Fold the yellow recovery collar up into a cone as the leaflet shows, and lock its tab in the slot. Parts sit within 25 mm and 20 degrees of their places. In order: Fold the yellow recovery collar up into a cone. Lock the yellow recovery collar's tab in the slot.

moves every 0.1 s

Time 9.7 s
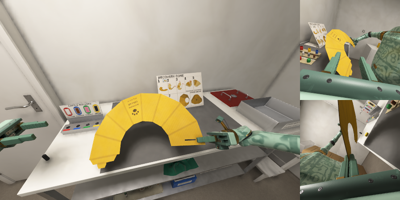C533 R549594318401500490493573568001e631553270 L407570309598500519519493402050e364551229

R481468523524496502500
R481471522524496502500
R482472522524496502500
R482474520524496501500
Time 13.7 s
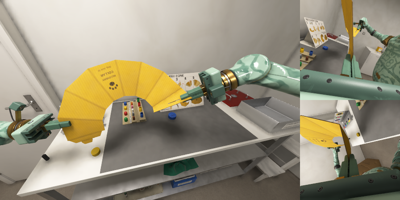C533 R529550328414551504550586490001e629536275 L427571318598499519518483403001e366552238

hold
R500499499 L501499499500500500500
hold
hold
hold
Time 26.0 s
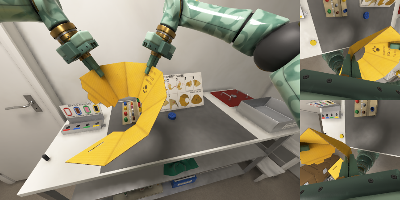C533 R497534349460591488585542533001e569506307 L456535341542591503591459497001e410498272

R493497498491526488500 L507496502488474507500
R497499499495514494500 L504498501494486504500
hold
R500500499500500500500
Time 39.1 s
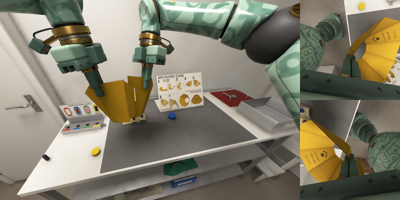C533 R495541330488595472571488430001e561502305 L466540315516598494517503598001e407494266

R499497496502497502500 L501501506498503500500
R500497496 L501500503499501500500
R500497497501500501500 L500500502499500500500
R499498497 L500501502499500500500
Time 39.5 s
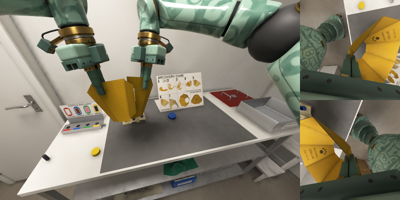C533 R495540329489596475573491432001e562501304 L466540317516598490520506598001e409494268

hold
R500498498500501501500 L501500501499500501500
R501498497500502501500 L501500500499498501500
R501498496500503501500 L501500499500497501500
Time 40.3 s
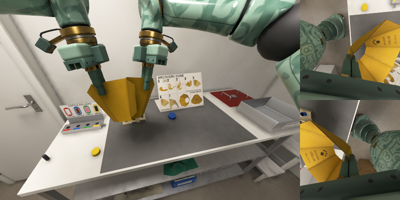C533 R496540327488597479565492425001e566500303 L466540317515598490510508599001e410494268

R504498494500509501500 L500499495500491501500
R503498494500508501500 L500500495499493501500
R502498496500505501500 L500500497499495501500
R502498498500503501500 L500500498500497501500
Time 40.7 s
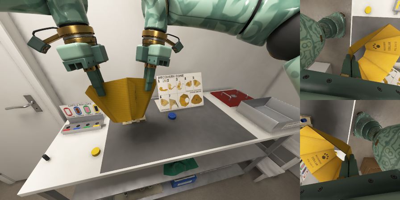C533 R498540325486597481557493418001e570500303 L466539315515598491499509600001e409493267

L500501499500498500500
R500499499499501501500
hold
hold
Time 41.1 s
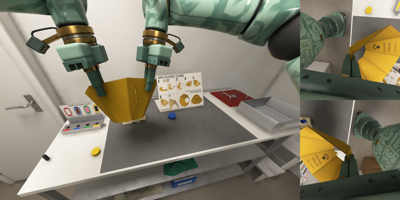C533 R498540324486597481556492417001e570500303 L466539315515598491498509600001e409493266

R497509499497503498500 L495514503498502497500
R493521498494507495500 L490528506495506494500
R488531499492509492500 L485541509492508491500
R487536499491510491500 L484548510491509490500
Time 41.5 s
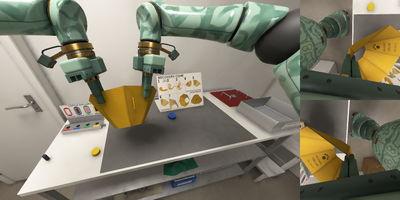C533 R496546324490597477549485414001e565503306 L463547316520597485505514599001e404501271

R488538498491510490500 L486551510491509490500
R490538498491510490500 L489551509491509490500
R491539499491510490500 L490551510491509490500
R491539501491510490500 L491552511491509491500
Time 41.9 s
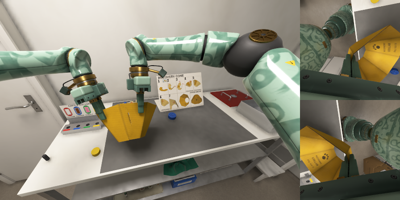C533 R491565324502593463530464412001e554512310 L458572321534588465525527593001e401517278

R492539503491510490500 L493552512492509491500
R493537503492509491500 L495549511492508492500
R495530502494507493500 L497539508494506494500
R498522501497504496500 L498528504497504497500
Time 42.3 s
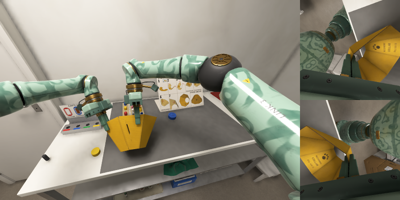C533 R487581325509587451513450414001e544523313 L455592325540577450540534585001e407533286

R500518499499502498500 L499521500
R501517498 L499519498
R501515498 L499516499
R501511499 L499512499
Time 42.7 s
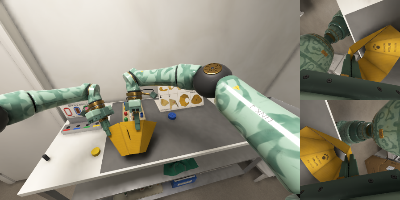C533 R487589324509586450510449415001e543527314 L455600325540576449542534584001e408538288

R501507499 L500508499
R501504499 L500505499
hold
hold
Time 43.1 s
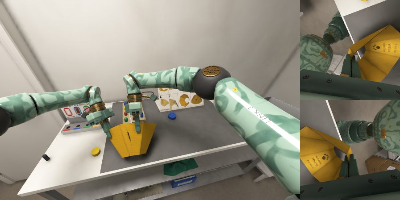C533 R487591324509586450510449414001e543529315 L455603325540576449542534584001e408540288

hold
R500499500499500501500 L500500500500500500500
hold
R500499500500500501500
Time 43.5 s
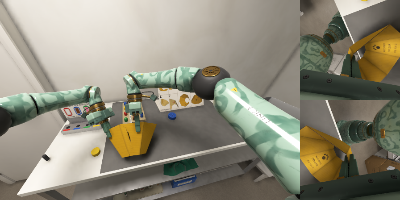C533 R487591324509586449510449415001e543529314 L455603325540576449542534584001e408540288

hold
R501500499501500500523 L500499499500500500523
hold
R500499500500500500500 L501499500
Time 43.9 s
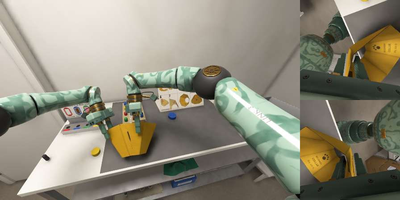C533 R487591324509586450510449414023e543529314 L455603325540576449542535584024e408540288

hold
R500497501 L499497501501500501500
R500491504500499499500 L495491505
R498483509 L492484509
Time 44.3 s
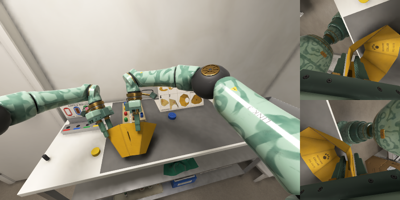C533 R487588326510586450510449415023e542528314 L454600327540576449542534584024e409539288

R497475513 L489478513
R503470509 L486473507
R517467494 L482469488
R529467481 L479468471
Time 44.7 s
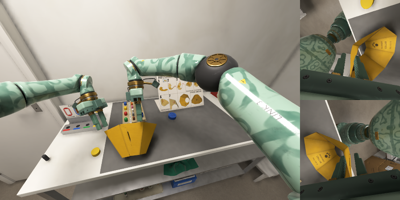C533 R491576327510586450510449414023e542521312 L447589326540577449541534584024e408533286

R531469475 L481469466
R525476479500500500500 L485475472
R513488490 L492487485
hold
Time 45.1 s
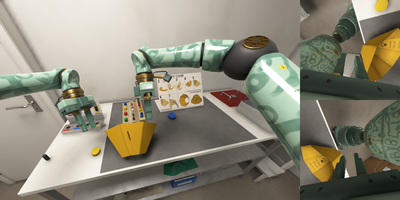C533 R499568321510586451511450414023e556513311 L441581317540577450541534585024e395525278

R500500500
hold
hold
hold
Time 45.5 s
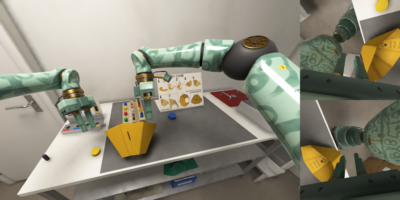C533 R499568321510586450510449414023e556513311 L442581317540577449542534584024e395525278

hold
hold
hold
hold
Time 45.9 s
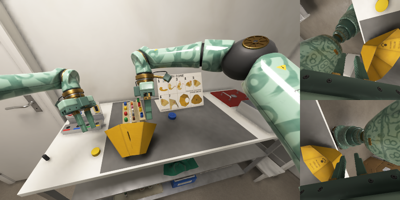C533 R499568321510586450510449414023e556513311 L442581317540577449542534584024e395525278

hold
hold
hold
hold
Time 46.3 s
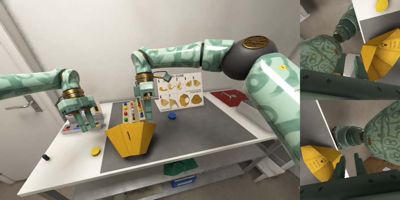C533 R499568320510586450510449414023e556513311 L442581317540577449542534584024e395525278

done
